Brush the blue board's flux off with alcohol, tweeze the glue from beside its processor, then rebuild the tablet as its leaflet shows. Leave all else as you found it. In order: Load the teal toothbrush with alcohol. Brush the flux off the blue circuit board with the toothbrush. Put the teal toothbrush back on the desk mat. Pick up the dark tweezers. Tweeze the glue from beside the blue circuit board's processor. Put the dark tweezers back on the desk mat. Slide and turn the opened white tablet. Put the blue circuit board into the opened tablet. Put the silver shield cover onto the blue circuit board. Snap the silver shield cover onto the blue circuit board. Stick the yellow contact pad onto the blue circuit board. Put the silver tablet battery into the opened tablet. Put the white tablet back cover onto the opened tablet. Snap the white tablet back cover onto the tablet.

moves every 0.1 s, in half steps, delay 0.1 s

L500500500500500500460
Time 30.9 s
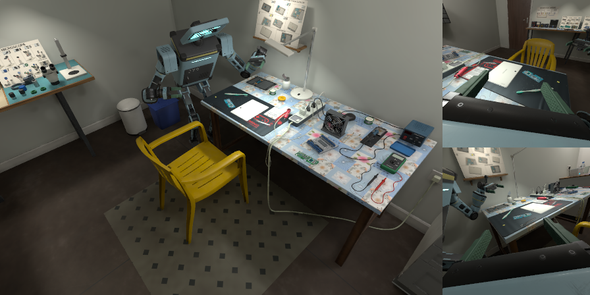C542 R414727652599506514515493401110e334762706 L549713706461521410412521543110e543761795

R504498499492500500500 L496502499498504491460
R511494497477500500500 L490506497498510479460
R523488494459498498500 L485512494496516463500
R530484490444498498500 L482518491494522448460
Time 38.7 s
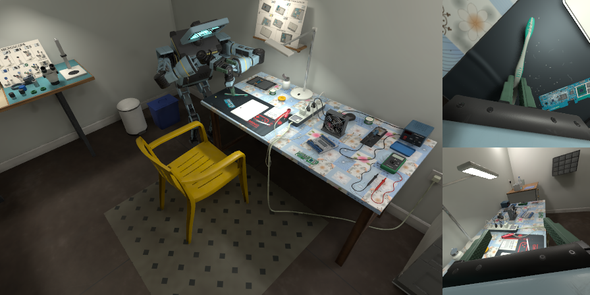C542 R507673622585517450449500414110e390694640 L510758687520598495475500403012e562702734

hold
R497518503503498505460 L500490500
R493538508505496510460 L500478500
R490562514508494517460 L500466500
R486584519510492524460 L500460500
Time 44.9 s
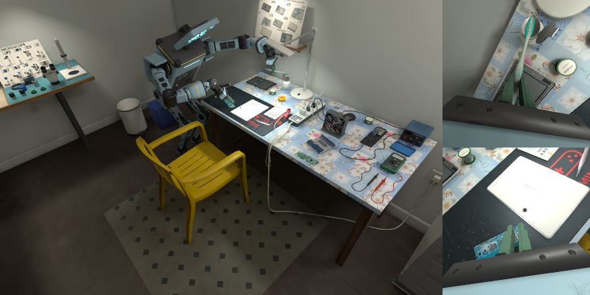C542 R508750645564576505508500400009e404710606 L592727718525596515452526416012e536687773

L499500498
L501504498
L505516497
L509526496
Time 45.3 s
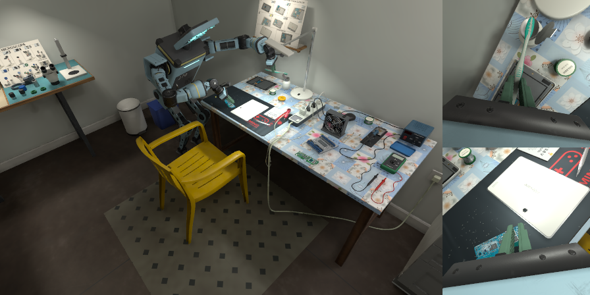C542 R508750645564576505508500400009e404710606 L592728718525596515452526416012e536687773

L507526498500502500500
L504520499
L502516501
L500514500
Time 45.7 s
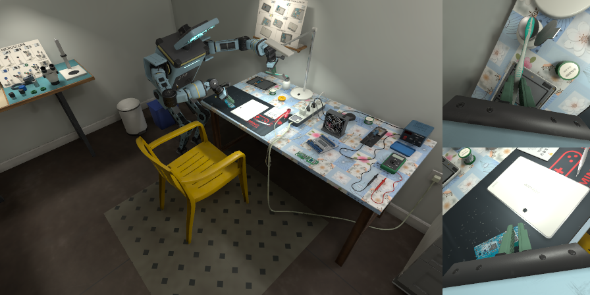C542 R508750645564576505508500400009e404710606 L593733717525596515451526417012e536689772

L500514500
L500512500
L500510500499500502500
L500504500
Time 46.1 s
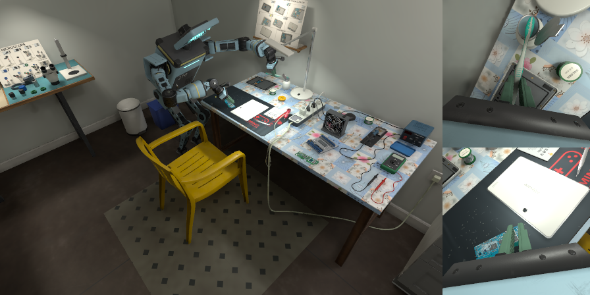C542 R508750645564576505508500400009e404710606 L593735717526595515451526417012e536690773

L498490501
L495476503
L493470504
L493468504
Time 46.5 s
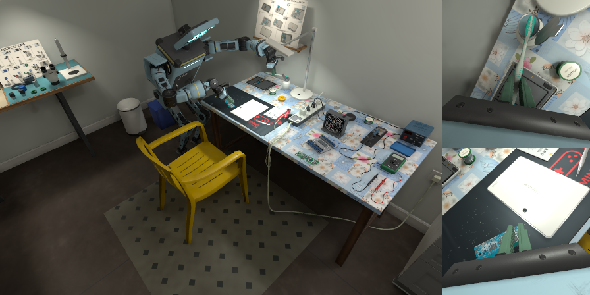C542 R508750645564576505508500400009e404710606 L593733718525596514451525417012e536690773

L493468502
L493472502
L497484503e499486502
L499494502
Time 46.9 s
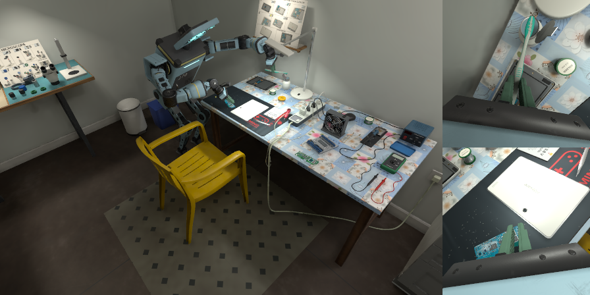C542 R508750645564576505508500400009e404710606 L591727718525596515451525417012e536687774

hold
hold
R502514501 L485500508
R503526503502500501500 L464498517
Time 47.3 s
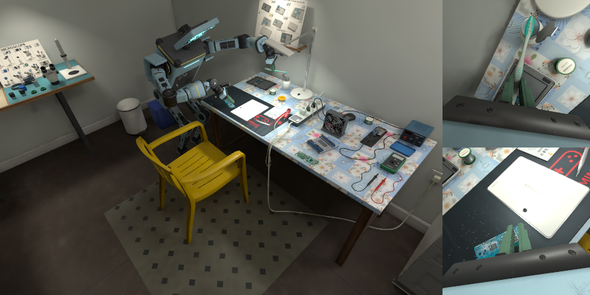C542 R508750645564576505508500400009e404710606 L591726719525596515451525417012e536686775

R505530504 L437500517499504502500
R503526503 L412502510498510506500
R501518502 L394510492497516510500
L384518475499520512500e498504520
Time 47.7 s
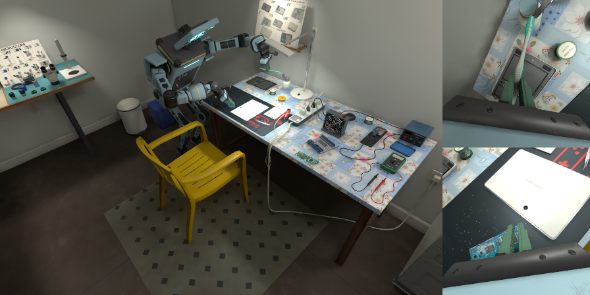C542 R509756645564577506508501400009e404714607 L578726721525596513448525418012e536687785

R501500498 L381520465499522512500
L379518465497524512500
R498500499499500502500 L379518465497524512500
L379520465496522513500e502504478
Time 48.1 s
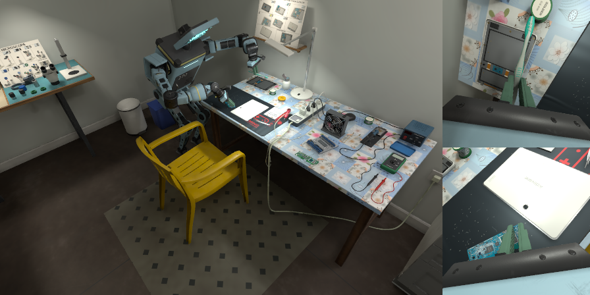C542 R509756645564576506508500400009e404714607 L553730715520598508433519428012e536689787

L379520465498522514500
L379518465499524512500
L379518465497524512500
L379518467497524512500e501504448
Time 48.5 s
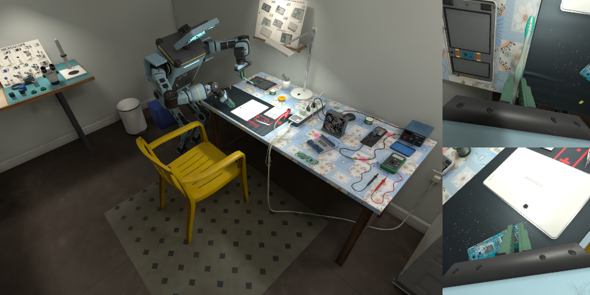C542 R509756645564577505508500400009e404714607 L527734708513599504421512440012e536690781

L379518467497524512500
L381520465497522512500
L393524469497520512500
L409526476497518510500
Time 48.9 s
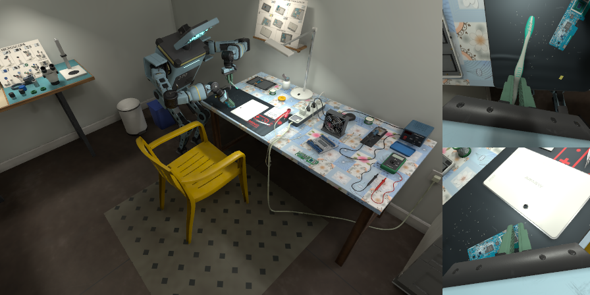C542 R509756645564577505508500400009e404714607 L501738701505600500411505455012e536692768

L442530485498512506500
L473530492e497512482
L492520498499502502500
hold
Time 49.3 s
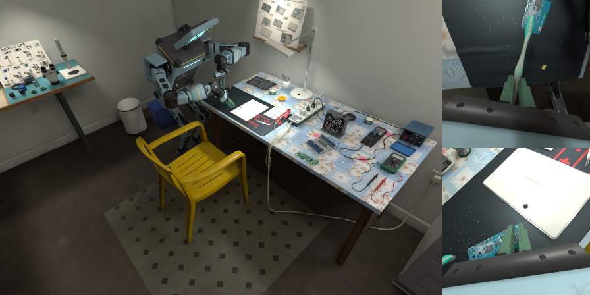C542 R509756645564577505508500400009e404714607 L488744698501600498407500463012e534696759

hold
hold
R501508498
R501512498501498498500
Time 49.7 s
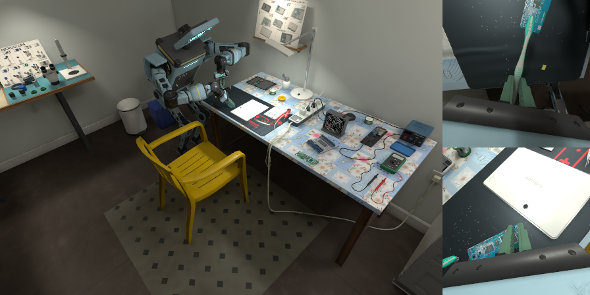C542 R509756645564577505508500400009e404714607 L487745698500600498407500464012e534696760

R500510500
R500504500
hold
hold
hold
R500506500
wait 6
L506506487
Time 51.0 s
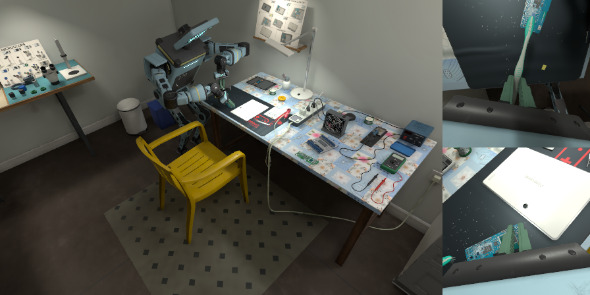C542 R509758645565576506509500400009e404715607 L487745698500600498407500464012e534696760

R500508500 L512514474502498501500
L516520467
R500506500 L516522467502498499500
L512522479
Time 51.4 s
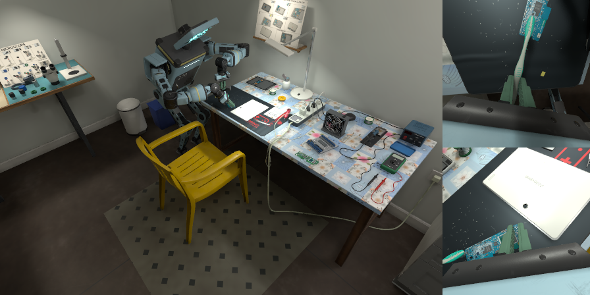C542 R509758645565576506509500400010e404715607 L489748693500600499407500463012e534697757

L505518489
L501512496
L500504500
hold
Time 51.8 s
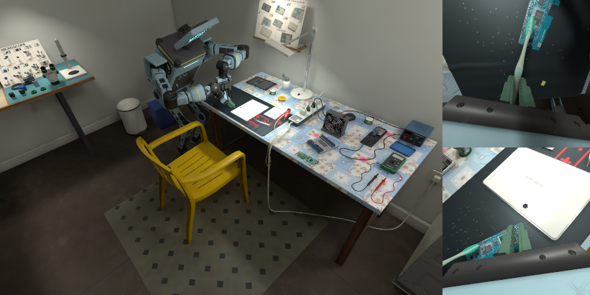C542 R509758645565576506509500400009e404715607 L491751690501600500407501462012e533699754

hold
L501500498
L505500489
L508500479
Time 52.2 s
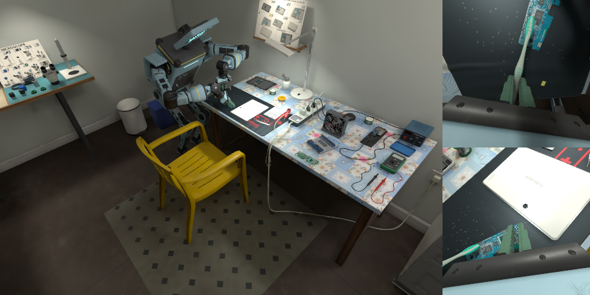C542 R509758645565576506509500400009e404715607 L491751690501600500407501462012e533700755

L509502478
R500508500 L508502481
L498502506
R500506500 L489502532
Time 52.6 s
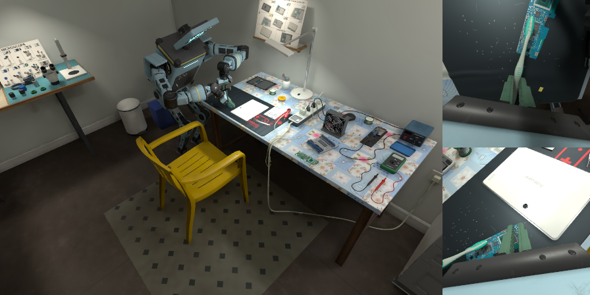C542 R509758645565576506509500400009e404715607 L492752686501600500407501462012e532700752

L483504545
L484504541
L498504508
L512504472
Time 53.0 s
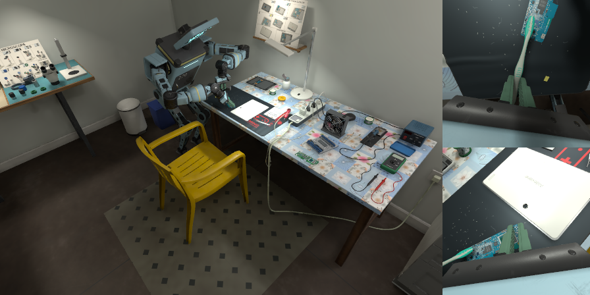C542 R509758645565576506509500400009e404715607 L489752694501600499407501462012e534700757

R500508500 L519504456
L518504459
L504504493
L490504528
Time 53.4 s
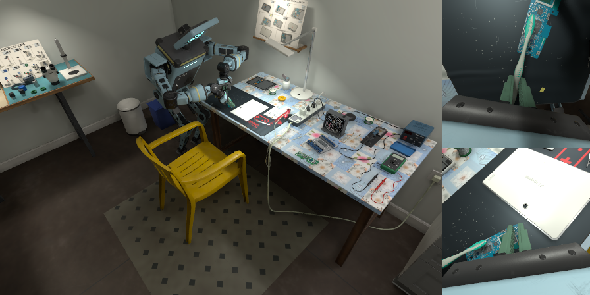C542 R509758645565576506509500400010e404715607 L493753686501600500407501462012e532701753

L483502545
R500506500 L484502539
L498502508
L514504473
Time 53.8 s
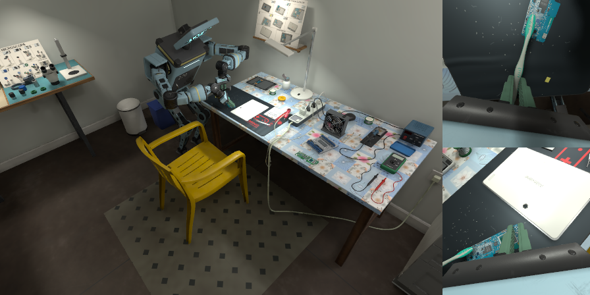C542 R509758645565576506509500400009e404715607 L489754694501600499407501462012e534702757

R500508500 L521504456
L518504459
L504504493
L490504528
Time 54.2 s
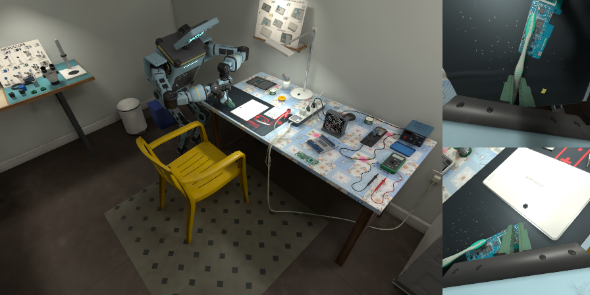C542 R509758645565576506509500400010e404715607 L493754687501600500407501462012e532702753

L483504545
R500506500 L484502539
L496502507
L508504471
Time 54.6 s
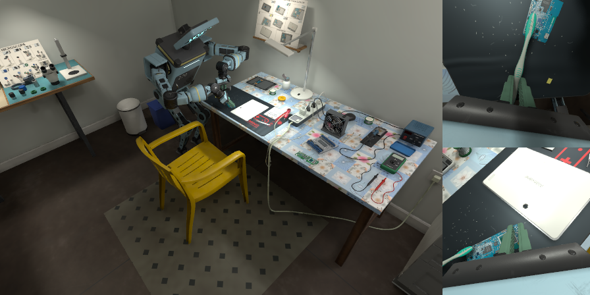C542 R509758645565576506509500400009e404715607 L490755694501600499407501462012e534703758

R500508500 L513504454
L512504458
L502504492
L490504526
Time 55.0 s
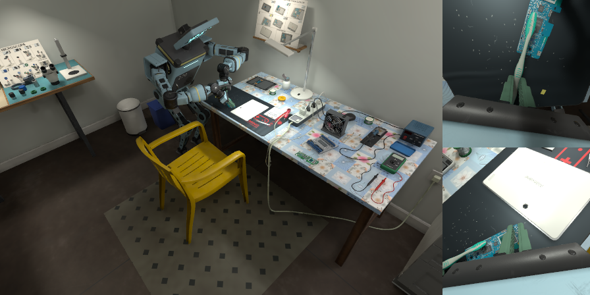C542 R509758645565576506509500400010e404715607 L492755686501600500407501462012e532704753

L483504545
R500506500 L484502541
L498502508
L514504473
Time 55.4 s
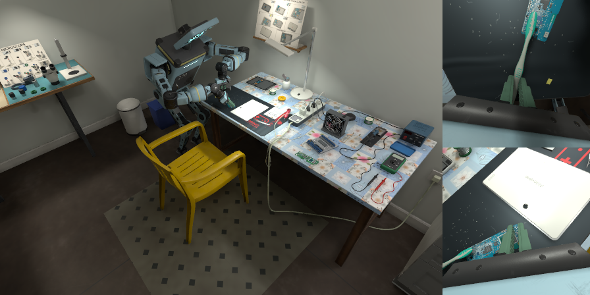C542 R509758645565576506509500400009e404715607 L489756694501600499407501462012e533704757

R500508500 L522504454
L518504459
L504504493
L490504528
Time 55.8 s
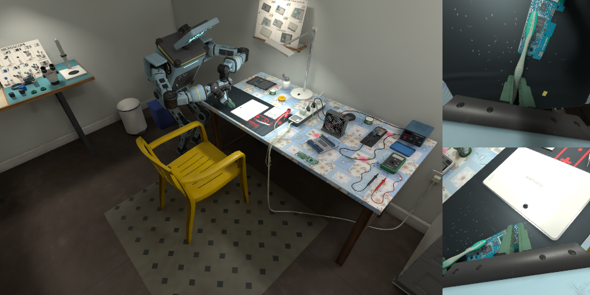C542 R509758645565576506509500400010e404715607 L493757686501600500407501462012e532705753

L483504545
L484504541
L497504510
L512504474
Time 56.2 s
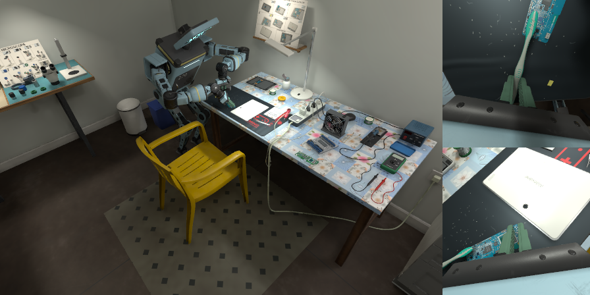C542 R509758645565576506509500400009e404715607 L490757694501600499407501462012e533705758

L519504456
L519504458
L507504490
L493502525
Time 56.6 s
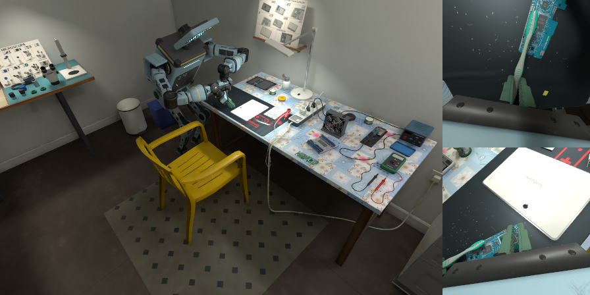C542 R509758645565576506509500400010e404715607 L493757687500600500407500462013e532705753

L483502545
R498506499 L484502541
L496504507
L508504471
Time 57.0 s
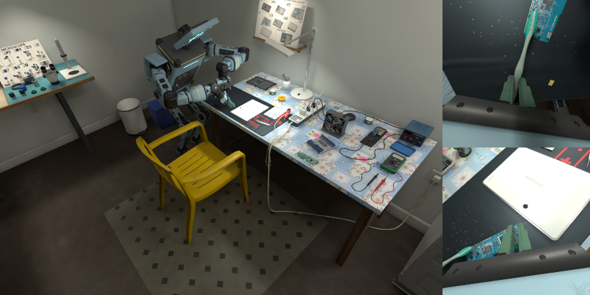C542 R509758645565576506509500400009e404715607 L490757694501600499407501462013e533706758

R500508500 L516504453
L516504453
L511504468
hold
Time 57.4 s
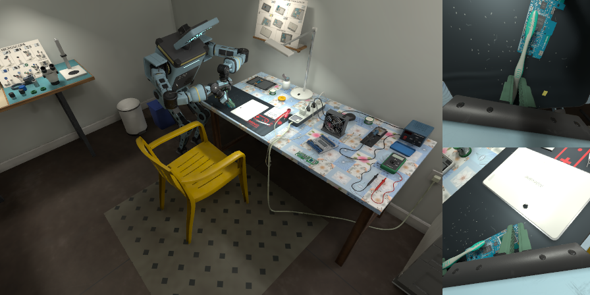C542 R509758645565576506509500400009e404715607 L492757686501600500407501462013e532706753

hold
hold
L496498507505500504500
L488488526516500509500
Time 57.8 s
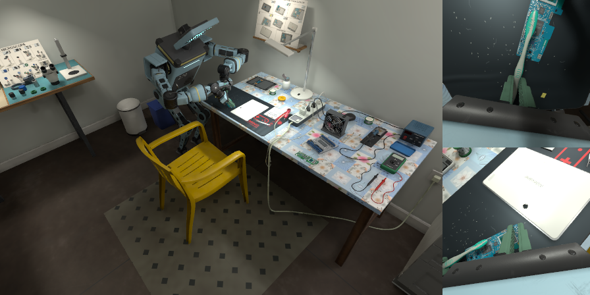C542 R509758645565576506509500400010e404715607 L493757686500600501408500462013e532706752

L484484541524500511500
L483482545526500512500
L488484526522500509500
L496492491
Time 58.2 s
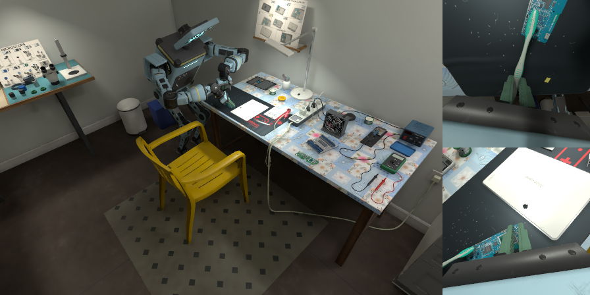C542 R509758645565576506509500400009e404715607 L489753694493598516407499462013e532705752

L504502466
L506504458
L502504473
L494504505
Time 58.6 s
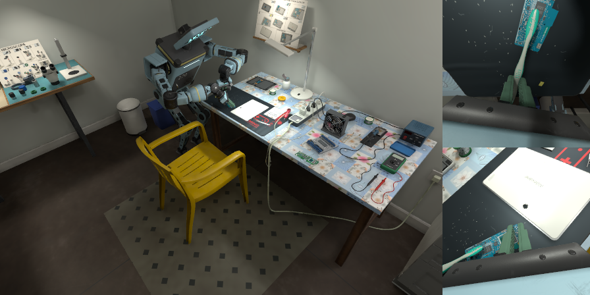C542 R509758645565576506509500400010e404715607 L489753688492598520407500462012e530705746

L490504526
L489502532
L493502517
L504502493
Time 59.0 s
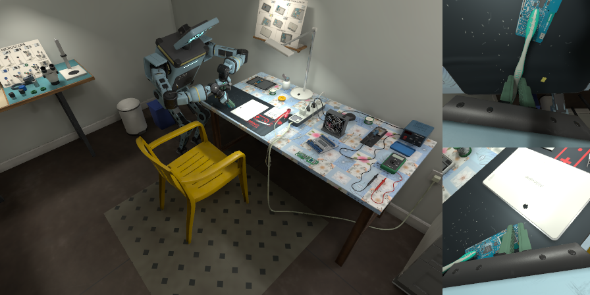C542 R509758645565576506509500400009e404715607 L487754692492598519407500462012e530706748

L512504474
L516504467
L509504482
L498504508
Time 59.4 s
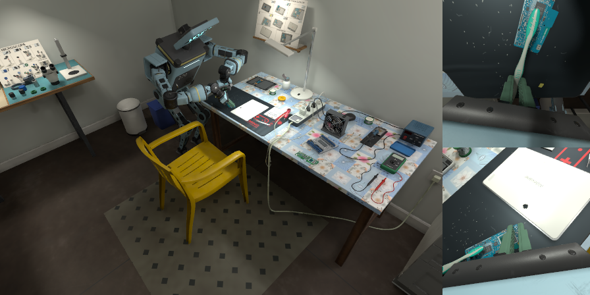C542 R509758645565576506509500400010e404715607 L490754687492598519407500462012e529706746

L490504526
L489502532
hold
L504502493
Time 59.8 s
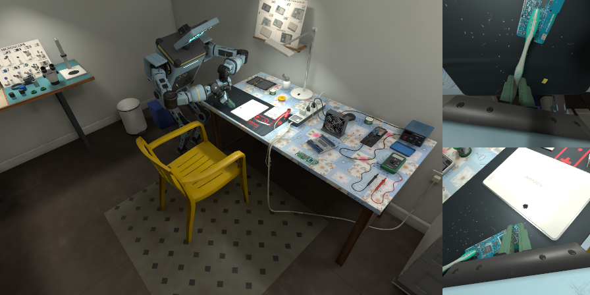C542 R509758645565576506509500400009e404715607 L488755693492598519407500462012e530707749

L512504474
L516504467
L509504482
L498504508
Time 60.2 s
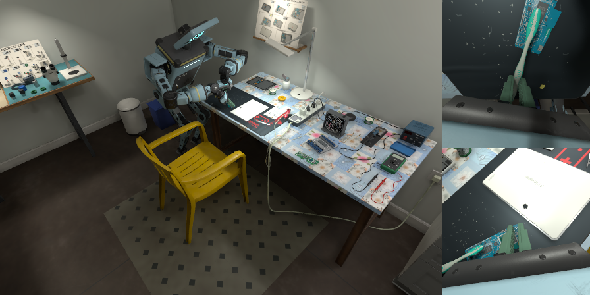C542 R509758645565576506509500400010e404715607 L490755688492598520407500462012e529707746

L490504526
L489502532
L493502517
L501504490
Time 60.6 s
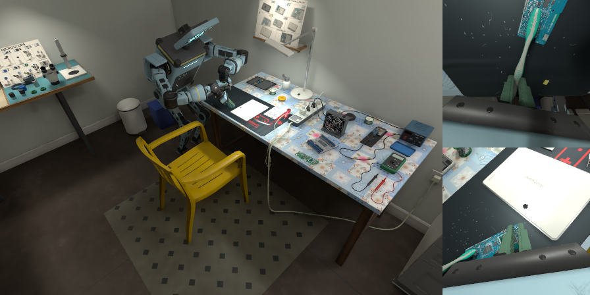C542 R509758645565576506509500400009e404715607 L488756693492598519407500462012e530708749

L507504471
L510504465
L506504481
L496504507
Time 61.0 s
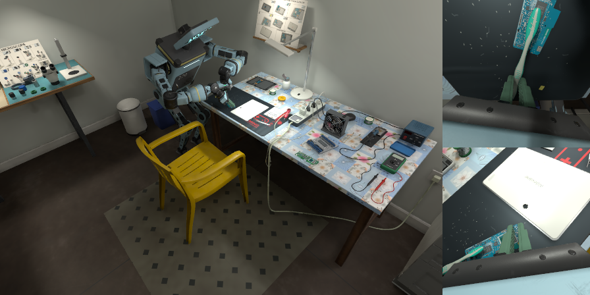C542 R509758645565576506509500400010e404715607 L489756687492598520407500462013e529708746

L490504526
L488502534
L492502519
L504504493
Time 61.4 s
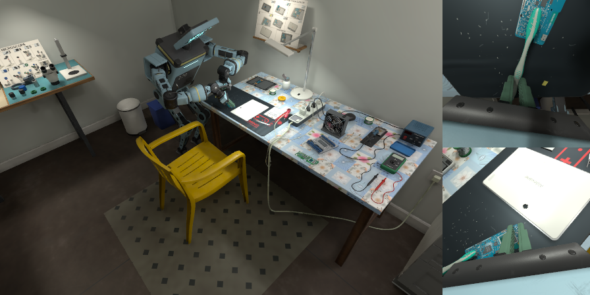C542 R509758645565576506509500400009e404715607 L488757692492598519407500462013e530708748

L512504474
L516504465
L512504479
L500502506
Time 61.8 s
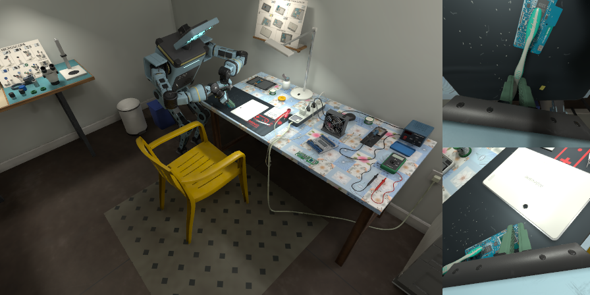C542 R509758645565576506509500400009e404715608 L490757688491598520407500462013e529708746

L493502525
L489502532
hold
L504502493
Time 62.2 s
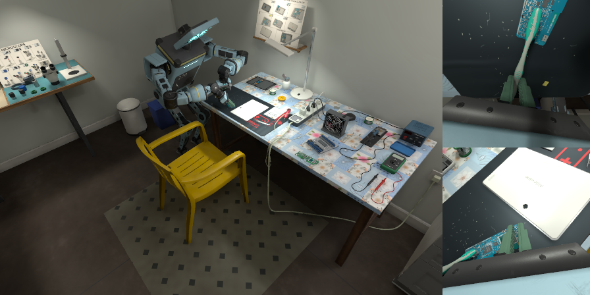C542 R509758645565576506509500400009e404715607 L488757692492598519407500462013e530709749

L512504474
L516502467
hold
L499502504
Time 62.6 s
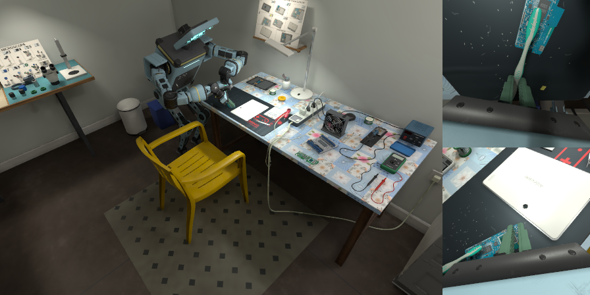C542 R509758645565576506509500400009e404715607 L490757688492598520407500462013e529709746

L491502524
L489502532
L490502526
L496502513
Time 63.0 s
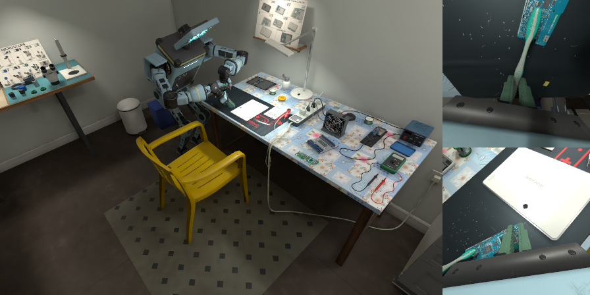C542 R509758645565576506509500400009e404715607 L488757693492598519408500462013e530709749

hold
hold
L501500496504500501500
L511492478513500506500
L522486454522500509500
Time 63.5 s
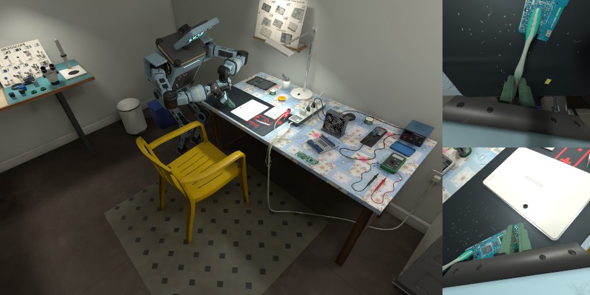C542 R509758645565576506509500400009e404715607 L488757693492598520407500462013e530709750

L525484443526500510500
L523484448522500509500
L509490482513500506500
L496498515
